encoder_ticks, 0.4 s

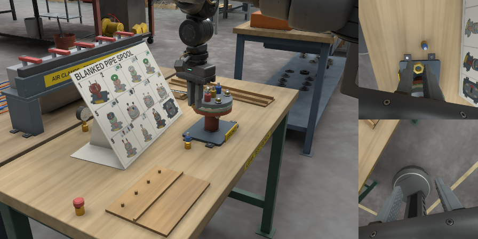R joints 130 48 -121 127 -75 21 0, 426 -329 318, 0 0 -100, -27 -96 0, 57. L joints 98 28 -113 99 -70 4 79, 530 222 156, 0 0 -100, 99 16 0, 16. Torso joints 815. Base. Camera -201 807 541, 73 -53 -42, -59 -81 0
3530,2593,672,3489,1196,2285,2046,57,3165,2366,765,3172,1248,2097,2949,16,815,0,0,2048

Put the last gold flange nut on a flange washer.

3530,2592,672,3489,1196,2286,2047,57,3184,2219,766,2950,1232,2198,3168,13,814,0,0,2048
